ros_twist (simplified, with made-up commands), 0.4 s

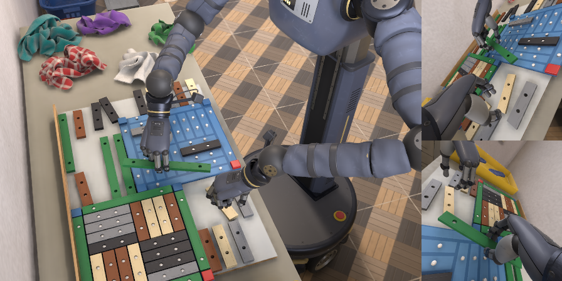R 546 2 814, 2 3 -100, 63 77 3, 20, tips 14 27 124, 24 62 125, 6 62 125, -10 43 56, -22 41 51. L 471 203 811, -3 3 -100, -71 70 4, 36, tips 15 -21 124, 24 -73 126, 6 -73 125, -10 -40 66, -21 -39 60. Base. Camera 909 758 1810, -38 -56 -74, -83 56 0

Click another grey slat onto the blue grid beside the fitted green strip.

right_twist: {linear: {x: -0.073, y: 0.067, z: -0.016}, angular: {x: 0.02, y: -0.01, z: 0.57}}
right_gripper: {position: 0.005}
right_thumb: {thumb_x: 0.000, thumb_y: 0.000, thumb_z: 0.000}
right_index: {index_x: 0.000, index_y: 0.000, index_z: 0.000}
right_middle: {middle_x: 0.000, middle_y: 0.000, middle_z: 0.000}
right_ring: {ring_x: 0.000, ring_y: 0.000, ring_z: 0.000}
right_little: {little_x: 0.000, little_y: 0.000, little_z: 0.000}
left_twist: {linear: {x: 0.036, y: 0.139, z: -0.011}, angular: {x: -0.04, y: -0.03, z: 0.68}}
left_gripper: {position: 0.036}
left_thumb: {thumb_x: 0.000, thumb_y: 0.000, thumb_z: 0.000}
left_index: {index_x: 0.000, index_y: 0.000, index_z: 0.000}
left_middle: {middle_x: 0.000, middle_y: 0.000, middle_z: 0.000}
left_ring: {ring_x: 0.000, ring_y: 0.000, ring_z: 0.000}
left_little: {little_x: 0.000, little_y: 0.000, little_z: 0.000}
cmd_vel: {linear: {x: 0.000, y: 0.000}, angular: {z: 0.000}}
